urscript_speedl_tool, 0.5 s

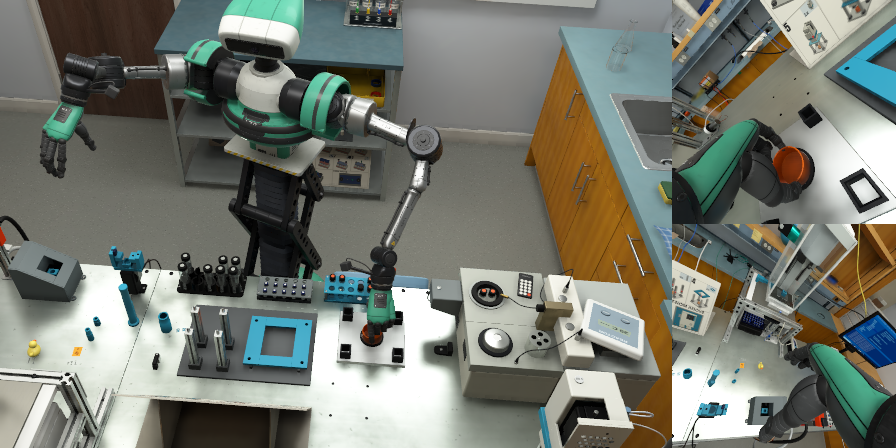R -598 965 1191, 0 100 0, -43 0 -90, 96, tips 15 -12 123, 21 106 124, 4 106 125, -13 107 122, -28 104 102. L 158 1421 1033, 1 100 -1, 6 1 100, 34, tips 15 -12 124, 15 -77 125, 7 -45 63, -10 -42 56, -22 -42 51. Base. Camera 1468, 3 70 72, 100 -4 0

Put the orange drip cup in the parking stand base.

speedl(in_tool([0.000, 0.000, 0.000, 0.00, 0.00, 0.00]), a=5) # right
rq_move(0) # right
set_thumb([0.000, 0.000, 0.000]) # right
set_index([0.000, 0.000, 0.000]) # right
set_middle([0.000, 0.000, 0.000]) # right
set_ring([0.000, 0.000, 0.000]) # right
set_little([0.000, 0.000, 0.000]) # right
speedl(in_tool([0.001, 0.003, -0.011, 0.00, 0.00, 0.00]), a=5) # left
rq_move(205) # left
set_thumb([0.000, 0.000, 0.000]) # left
set_index([0.000, 0.000, 0.000]) # left
set_middle([0.000, 0.000, 0.000]) # left
set_ring([0.000, 0.000, 0.000]) # left
set_little([0.000, 0.000, 0.000]) # left
set_base([0.000, 0.000, 0.000])
